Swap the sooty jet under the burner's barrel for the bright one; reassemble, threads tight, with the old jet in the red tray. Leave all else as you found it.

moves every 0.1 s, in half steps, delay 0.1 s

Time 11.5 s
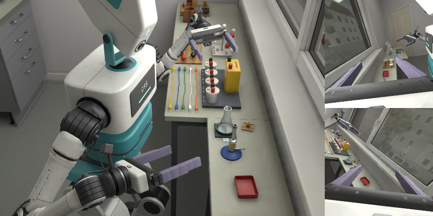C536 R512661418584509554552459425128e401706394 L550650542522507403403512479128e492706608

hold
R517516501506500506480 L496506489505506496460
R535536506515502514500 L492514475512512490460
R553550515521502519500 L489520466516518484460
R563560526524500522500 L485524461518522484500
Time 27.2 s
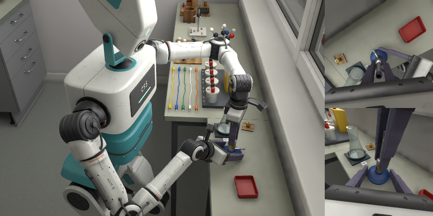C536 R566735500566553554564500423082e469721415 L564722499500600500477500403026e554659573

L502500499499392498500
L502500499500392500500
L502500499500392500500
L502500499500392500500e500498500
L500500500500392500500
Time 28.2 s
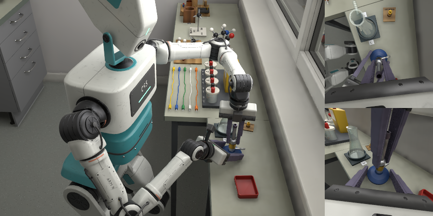C536 R566735500566553554564500423082e468721415 L564722498500600500599500485036e554661573

hold
hold
hold
L500502500500546500500
L500502500500592500500
L500500500500608500500
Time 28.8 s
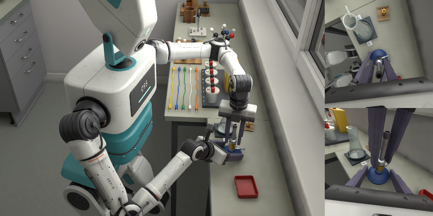C536 R566735500566553554564500423082e468721415 L564722498500600500588500452035e554661573

L502500499500608500500
L500500500500608500500
L500500500500608500500e501490502
L500500500500610500500
L502500499500610500500
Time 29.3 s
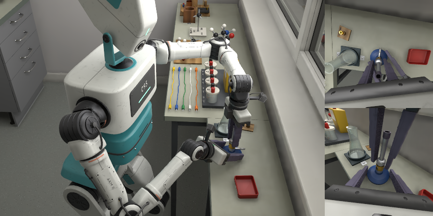C536 R566735500566553554564500423082e469721415 L564722498500600500502500400035e554659572

L500500500500608500500
L500500500500608500500
L501500502500608500500
L501502502500608500500
L500502500501608502500
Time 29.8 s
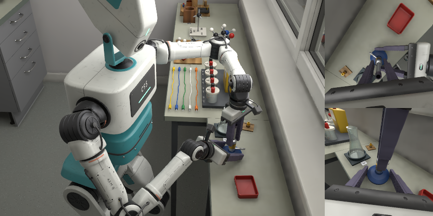C536 R566735500566553554564500423082e469721415 L564722498501600500421500439035e554659573

L500500500501608502500
L500500500500608500500
L500500500500608500500e501490502
L500500500500608500500
L502498499500608500500
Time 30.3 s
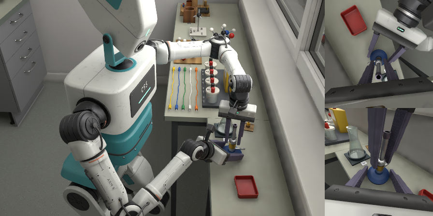C536 R566735500566553554564500423082e469722415 L564722498500600500411500546035e554658573

L500500500500608500500
L500502500500608500500
L500502500501608502500
L502500499501608502500
L500500500500610500500
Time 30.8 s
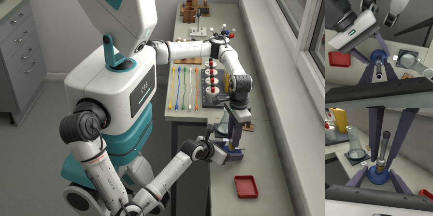C536 R566735500566553554564500423082e469722415 L564722498500600500495500600035e554658573

L500500500500610500500e500494500
L500500500500608500500
L500500500500608500500
L500502500500608500500
L502500499500600500500
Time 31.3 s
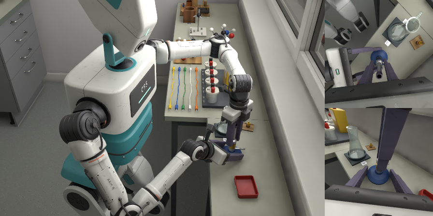C536 R566735500566553554564500423082e469722415 L564722498500600500584500554035e554658573

L500500500500562500500
L500500500500522500500
hold
L500500500500498500465
hold
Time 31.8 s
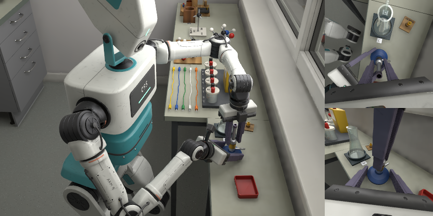C536 R566735500566553554564500423082e469722415 L564722498500600500596500529035e554658573

L500500500500500500500
hold
hold
hold
L500502500500492500500
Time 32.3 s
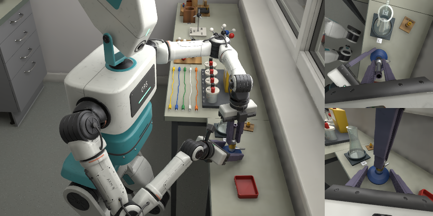C536 R566735500566553554564500423082e469722415 L564722498500600500596500529026e554658573

L500502500500454500500
L500502500500414500500
L500500500500396500500e500498500
L498500501500392500500
L498502501500392500500
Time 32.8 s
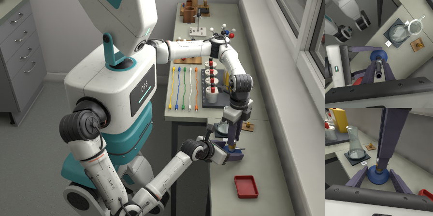C536 R566735500566553554564500423082e468721415 L564722498500600500549500587026e554658573

L497502499500392500500
L497502499501392502500e501496497
L497500499499392503500
L497500499500392500500
L497500499500392500500
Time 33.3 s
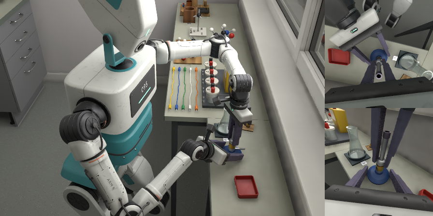C536 R566735500566553554564500423082e469722415 L564722499500600501450500587026e554657573

L499500498498392501500
L499502498498392501500
L499502498498392501500
L499500496498392501500
L499500496500392500500
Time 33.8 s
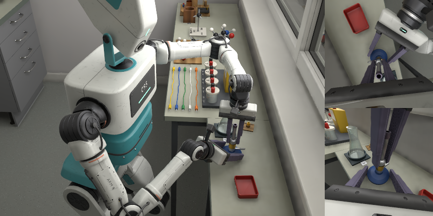C536 R566735500566553554564500423082e469722415 L564722499500600500400500501026e554659573

L499500498500392500500e500498500
L501500497497392499500
L501502497499392498500
L501500497500392500500
L501500497500392500500
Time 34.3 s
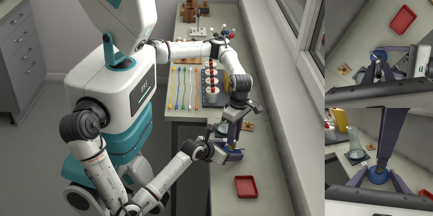C536 R566735500566553554564500423082e469721415 L564722499500600500448500414026e554659573

L501500497499392498500
L501500497499392498500e500498500
L501500497500392500500
L501500497500392500500
L502500499500392500500
